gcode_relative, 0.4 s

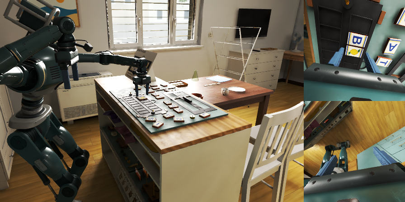R 301 -361 297, 0 0 -100, 0 -100 0, 110. L 591 170 55, 0 -1 -100, 93 36 -1, 62. Base. Camera 555 -1197 522, 7 93 -36, 100 -8 0

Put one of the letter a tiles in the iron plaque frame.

T2 G91 G1 X-43.2 Y62.9 Z38.3 A0.3 B0.1 C-15.1 S62.2
